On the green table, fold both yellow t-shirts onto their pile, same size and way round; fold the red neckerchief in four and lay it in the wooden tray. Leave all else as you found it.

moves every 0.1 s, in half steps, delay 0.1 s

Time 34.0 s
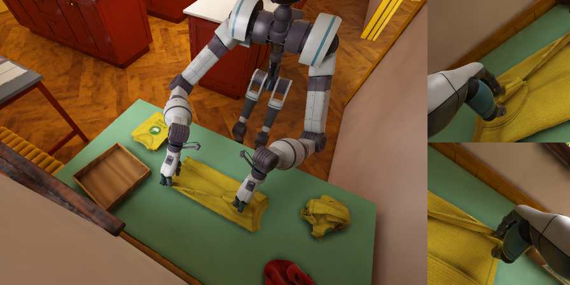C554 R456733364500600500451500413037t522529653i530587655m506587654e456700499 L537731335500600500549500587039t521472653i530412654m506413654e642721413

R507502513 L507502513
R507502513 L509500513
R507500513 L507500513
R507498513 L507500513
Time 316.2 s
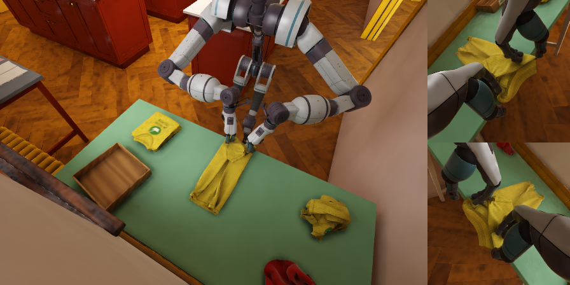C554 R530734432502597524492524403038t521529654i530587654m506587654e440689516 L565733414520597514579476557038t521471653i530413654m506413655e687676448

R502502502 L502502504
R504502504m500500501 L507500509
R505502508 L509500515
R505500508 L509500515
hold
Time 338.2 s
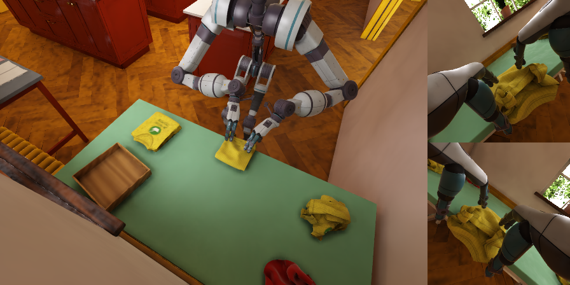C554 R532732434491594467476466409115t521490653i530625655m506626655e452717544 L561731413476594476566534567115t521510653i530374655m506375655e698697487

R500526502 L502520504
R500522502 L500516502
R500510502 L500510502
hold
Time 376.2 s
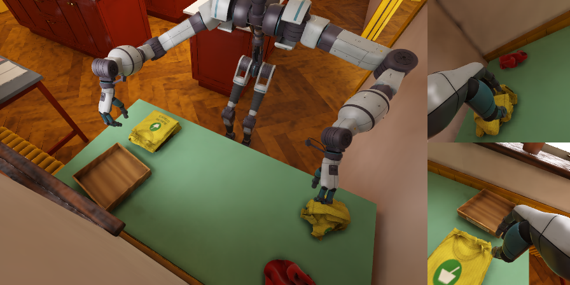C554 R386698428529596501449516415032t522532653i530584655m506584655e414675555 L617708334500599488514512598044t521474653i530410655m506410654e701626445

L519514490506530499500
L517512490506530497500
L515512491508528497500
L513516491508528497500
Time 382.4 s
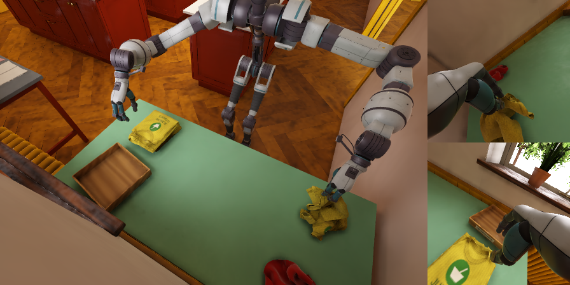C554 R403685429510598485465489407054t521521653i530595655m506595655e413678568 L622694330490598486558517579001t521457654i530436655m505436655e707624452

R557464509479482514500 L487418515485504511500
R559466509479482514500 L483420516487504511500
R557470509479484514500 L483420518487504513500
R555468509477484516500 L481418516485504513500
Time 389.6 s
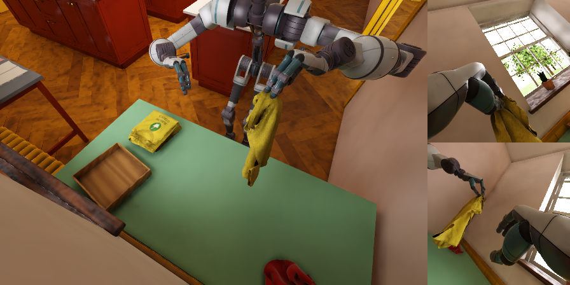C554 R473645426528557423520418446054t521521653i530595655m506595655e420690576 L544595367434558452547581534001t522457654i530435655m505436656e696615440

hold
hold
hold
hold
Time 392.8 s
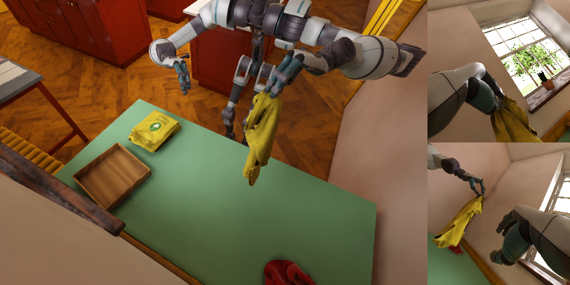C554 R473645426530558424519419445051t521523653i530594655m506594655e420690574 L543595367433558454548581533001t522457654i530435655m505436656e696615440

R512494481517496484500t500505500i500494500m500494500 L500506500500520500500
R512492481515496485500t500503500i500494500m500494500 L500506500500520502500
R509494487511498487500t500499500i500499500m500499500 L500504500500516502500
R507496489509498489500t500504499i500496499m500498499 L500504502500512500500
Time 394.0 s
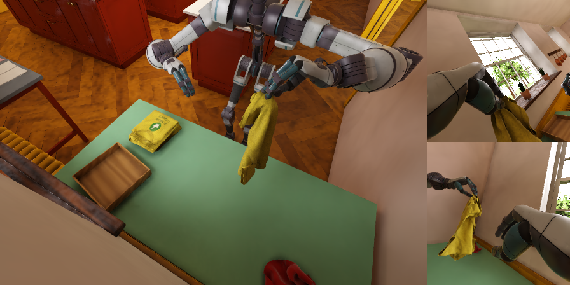C554 R480642418553564444501434425023t522537652i529579654m506581654e422689556 L542598369421558479556581515000t522457654i530435655m505436656e693621437

R512494479518496480500m500502501 L496506500498524502500e474536476
R510492479518496480500 L496504502500524500500e470538475
R512496479518496480500 L496506502500524500500
R512492481516496480500 L496504502500524500500e466536475
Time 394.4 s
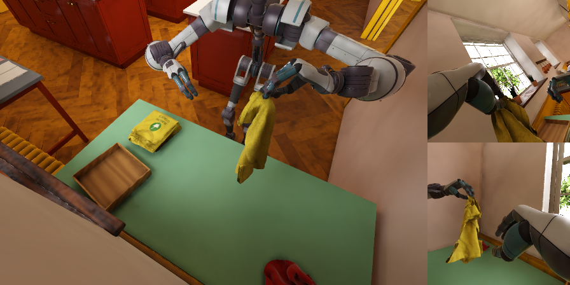C554 R483641414563563454495444417029t521533653i530582654m506583655e423688548 L542599370418557492557582505000t523457654i530435655m505436655e688627432

R512500481514498479500 L496508502500522500500
R513496483510502477500 L494508503502522500500e464532475
R512494481510504475500 L494504503500520500500e466524477
R513496483510504475500 L496508502500520500500
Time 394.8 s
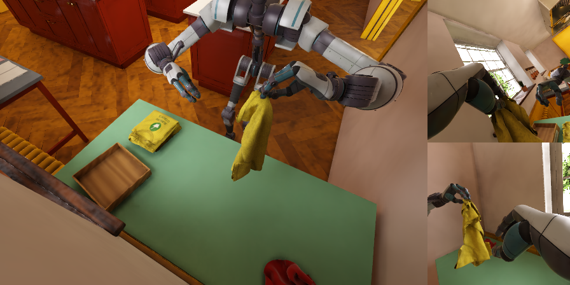C554 R486639410572556460488454412029t521533653i530582654m506583655e425689544 L541600371418557505557582497000t523457654i530435655m505437655e681634428

R513496483508504475500 L496504502500518500500e464526479
R513496485508504475500 L496504502500518500500
R515500483508504473500 L494506503500518500500
R513500483510504473500 L494506503500520500500e460522479
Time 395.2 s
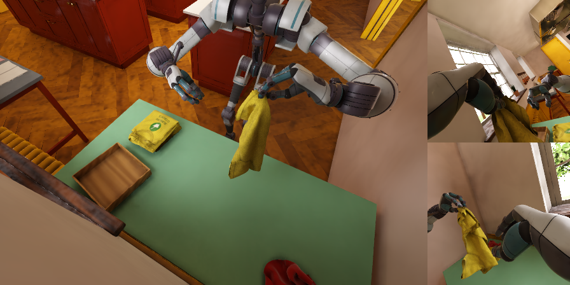C554 R489638407580546462478462410029t521533653i530582654m506583655e429693541 L540602372419557515556582489000t523457654i530435655m505437655e674638424

R513500483510504475500 L494506503500520498500
R513496483508504475500 L494506503500520498500e454524478
R513498483508506475500 L494504503500518500500
R515500485508506475500 L494506503502518500500e454522480
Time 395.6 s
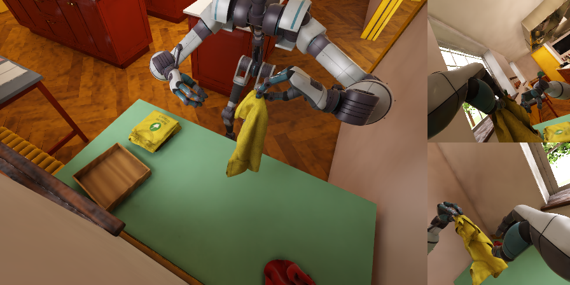C554 R491637403586533462470473409029t521533653i530582654m506583655e434697538 L539603373422557525554582482000t523457654i530435655m505437655e666642420

R515498485510504475500 L494502503500520500500
R515500485510504475500 L494506503500520498500e450518482
R513498485508504473500 L492506503500518500500
R513498485508504475500 L492506503500518500500e450516484
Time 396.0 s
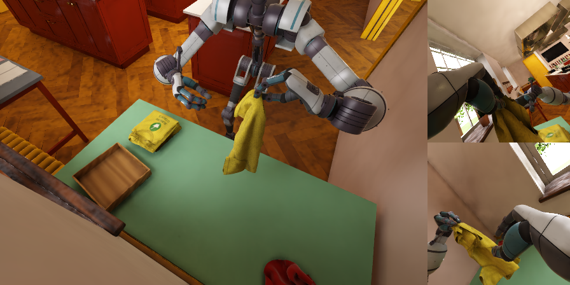C554 R495637400590520461463485408029t521533653i530582654m506583655e439701535 L538604374426557535551582475000t523457654i530435655m505437655e657646416

R515498485508504475500 L492504505500520500500e448514482
R515498485508504475500 L494502503500518498500e448512484
R513502489508504479500 L494504503500516498500
R507498491505502486500 L496500502500512500500e465508491
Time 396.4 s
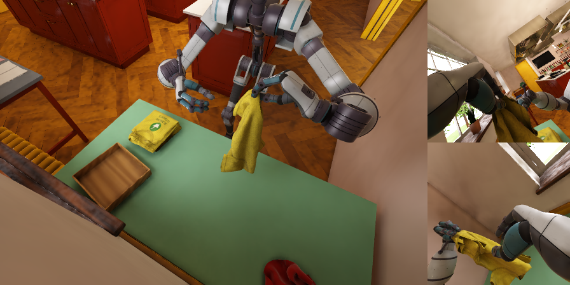C554 R497636397591507459459497409029t521533653i530582654m506583655e445706533 L537605375431557544548582469000t523457654i530435655m505437655e648648413

hold
R502502500502500498500
hold
hold
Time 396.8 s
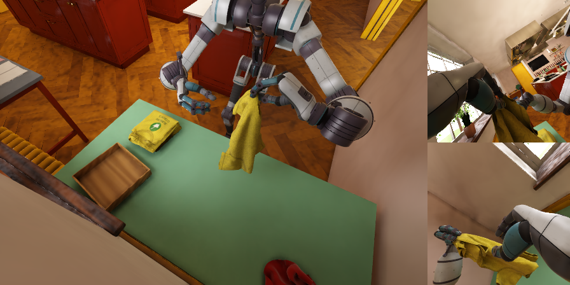C554 R498636396591503459459500409029t521533653i530582654m506583655e446706532 L537605375432557547547582468000t523457654i530435655m505437655e645649413

hold
hold
hold
hold
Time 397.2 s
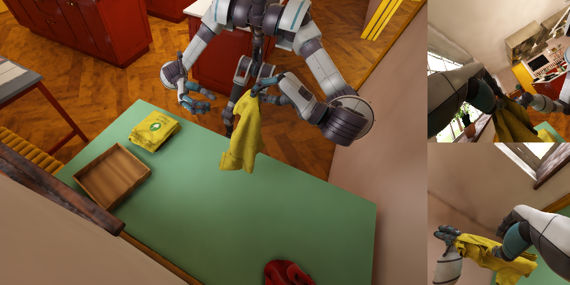C554 R498636396591504459459500409029t521533653i530582654m506583655e446706532 L537605375433557547547582468000t523457654i530435655m505437655e645649413

hold
hold
hold
hold
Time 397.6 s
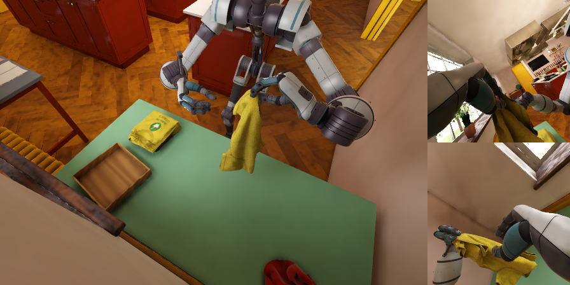C554 R498636396591504459459500409029t521533653i530582654m506583655e446706532 L537605375433557547547582468000t523457654i530435655m505437655e645649413

hold
hold
hold
hold
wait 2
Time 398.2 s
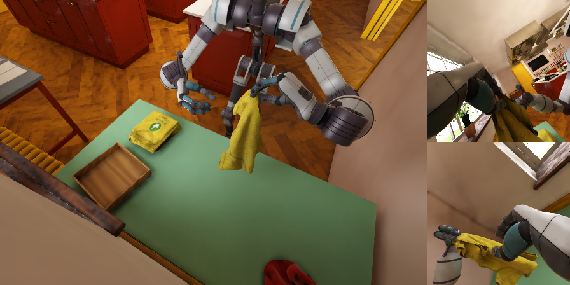C554 R498636396591504459459500409029t521533653i530582654m506583655e446706532 L537605375433557547547582468000t523457654i530435655m505437655e645649413

hold
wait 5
R506500495t500499500i500501500m500501500
R513500493500502498500t500496500i500504500m500503500
R523500488m500503500
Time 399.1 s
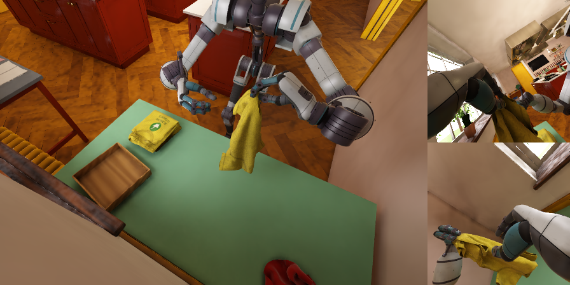C554 R499636396591503458458500409031t521532653i530584654m506584655e446707531 L537605375433557547547582468000t523457654i530435655m505437655e645649413

R529500485498500498500
R531498483m500501500
R531500485498500498500
R529498485
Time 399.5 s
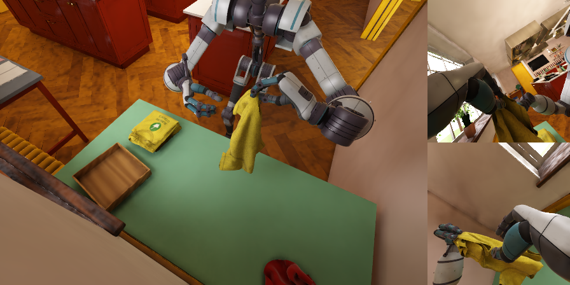C554 R505635393591502458458500409036t521529653i530586654m506586655e450708527 L537605375433557547547582468000t523457654i530435655m505437655e645649413

R531500485500500498500
R531498483500500498500
R533500483
R531500483
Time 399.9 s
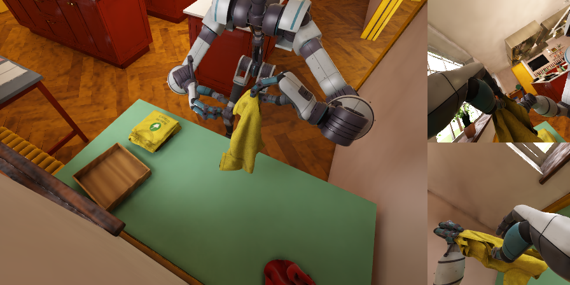C554 R511635390591501459459500409037t521529653i530586654m506586655e455709523 L537605375433557547547582468000t523457654i530435655m505437655e645649413

R531500485500502498500
R531500485
R531500485
R531498483
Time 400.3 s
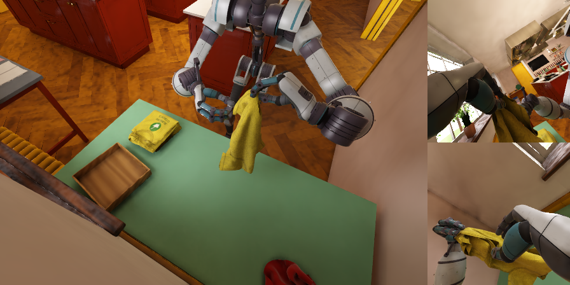C554 R517635386591500458458500409037t521529653i530586654m506586655e460710520 L537605375433557547547582468000t523457654i530435655m505437655e645649413

R531500485
R525500488e505494488
R517500490e492488495
R508500495
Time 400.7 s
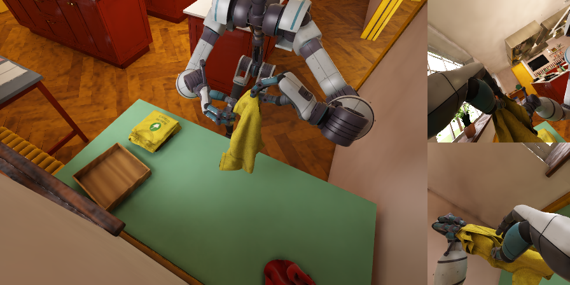C554 R523635384591500458458500409037t521529653i530586654m506586655e461709517 L537605375432557547547582468000t523457654i530435655m505437655e645649413

hold
hold
hold
hold
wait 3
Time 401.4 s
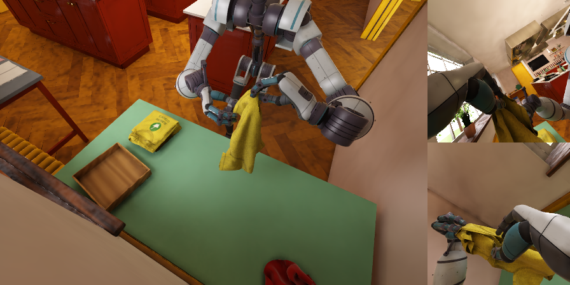C554 R523635384591500458458500409037t521529653i530586654m506586655e461709517 L537605375433557547547582468000t523457654i530435655m505437655e645649413

R500498500t500505500i500498500m500496500
R502498498t500506500i500496500m500495500
Rt500506500m500495500
R502500498t500505500i500496500m500495500
Rt500505500i500496500m500495500
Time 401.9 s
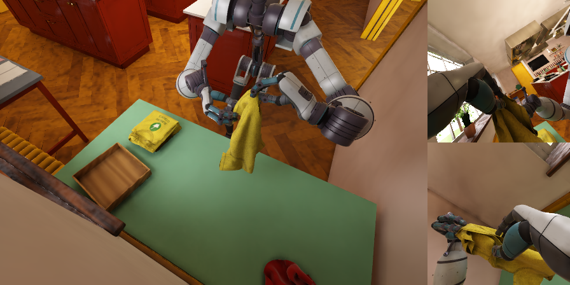C554 R523635383591500458458500409025t522536653i530582654m506581655e461709516 L537605375433557547547582468000t523457654i530435655m505437655e645649413

Rt500505500i500496500m500495500
Rt500505500i500496500m500495500
Rt500505500i500496500m500495500
Rt500505500i500496500m500495500
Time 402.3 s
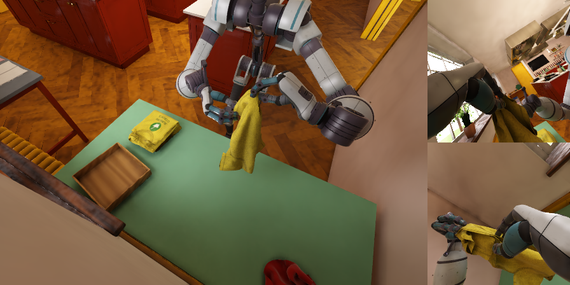C554 R523635383591500458458500409014t522542654i529577654m506574655e461709516 L537605375433557547547582468000t523457654i530435655m505437655e645649413

Rt500505500i500496500m500494500
Rt500505500i500496500m500494500
Rt500505500i500496500m500494500
Rt500505500i500495500m500494500
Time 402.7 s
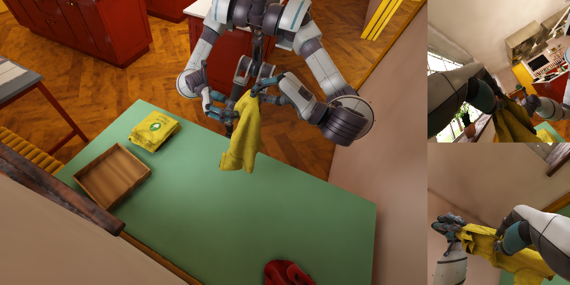C554 R523635383591500458458500409002t522548654i529573655m506567655e461709516 L537605375433557547547582468000t523457654i530435655m505437655e645649413

Rt500505500i500495500m500494500
Rt500506499i500495500m500495499
Rt500507499i500494500m500496499
Rt500503499i500493499
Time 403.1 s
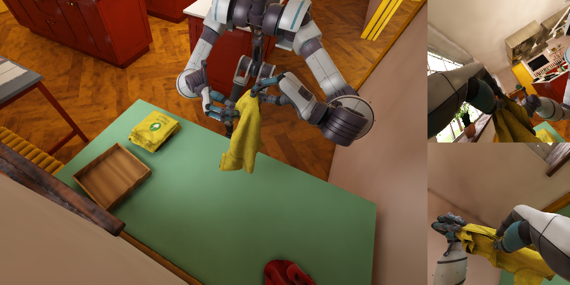C554 R523635383591500458458500409000t522549654i530569656m506563655e461709516 L537605375433557547547582468000t523457654i530435655m505437655e645649413

Rt500504499i500494499m500498499
Rt501513496i500491497m501495498
Rt502523492i499486494m501493496
Rt503530488i499482492m501491495
hold
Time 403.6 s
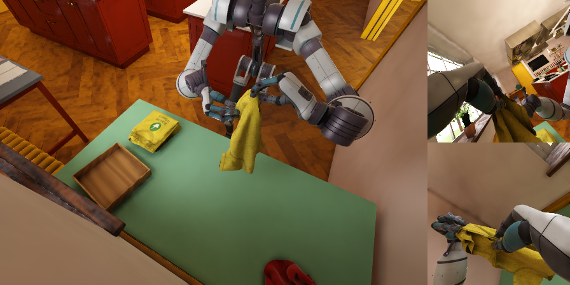C554 R523635383591500458458500409000t522549655i529568656m506561655e461709516 L537605375433557547547582468000t523457654i530435655m505437655e645649413

hold
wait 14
R492496503500500504500
R483492508503498508500
R471486513505498514500
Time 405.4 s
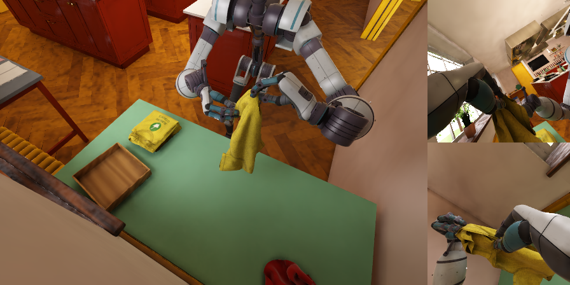C554 R522635384591502458458500409000t522549654i529568656m506561655e459707516 L537605375432557547547582468000t523457654i530435655m505437655e645649413

R465482515508500517500
R465476517510500521500
R467472517510498523500
R471468515512498527500
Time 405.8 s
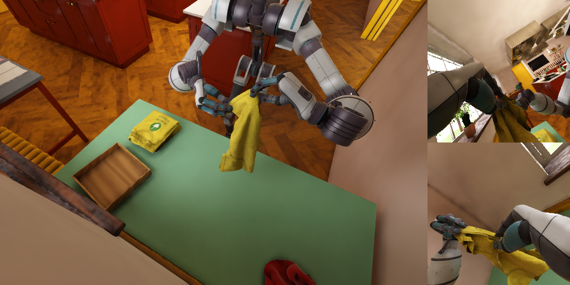C554 R515631387590517459459500409000t522549654i529568656m506561655e449698516 L537605375432557547547582468000t523457654i530435655m505437655e645649413

R473466512513500529500
R475460510515500531500
R479460510515500531500
R483464508512500527500
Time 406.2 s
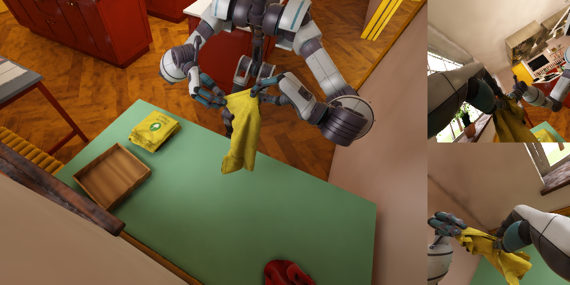C554 R510624389584538462459500409000t522549654i529568656m506561655e439683512 L537605375432557547547582468000t523457654i530435655m505437655e645649413

R488472505508500519500
R494486503505500512500
hold
R498500500
